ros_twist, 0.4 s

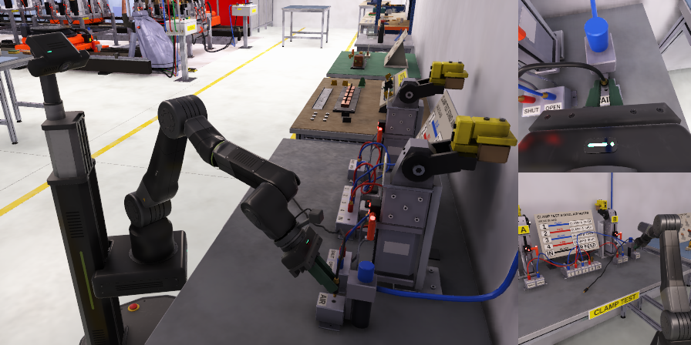R 508 -587 943, 62 -34 -71, -48 -88 1, 14. Base. Camera 249 -1301 1548, 13 90 -42, 99 -14 -1

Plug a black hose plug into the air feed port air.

twist: {linear: {x: -0.003, y: 0.000, z: -0.011}, angular: {x: 0.01, y: -0.03, z: 0.00}}
gripper: {position: 0.000}
cmd_vel: {linear: {x: 0.000, y: 0.000}, angular: {z: 0.000}}
